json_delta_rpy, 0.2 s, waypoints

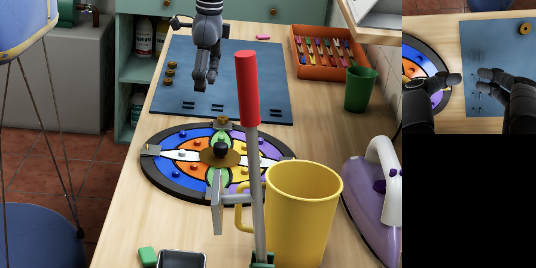R 649 -178 915, 0 -1 -100, -2 100 -1, 27, tips 0 -26 158, 15 24 160, -15 24 160. Base. Camera 869 -1579 1522, -14 88 -46, 98 19 7

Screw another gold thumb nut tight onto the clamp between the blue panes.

{"arm": {"position": {"x": -22.4, "y": 27.0, "z": 2.7}, "rotation": {"roll": 0.3, "pitch": 0.5, "yaw": 20.5}, "thumb": {"thumb_x": 0.0, "thumb_y": -0.2, "thumb_z": 0.1}, "index": {"index_x": 0.0, "index_y": 0.5, "index_z": -0.1}, "middle": {"middle_x": 0.0, "middle_y": 0.1, "middle_z": -0.1}}}
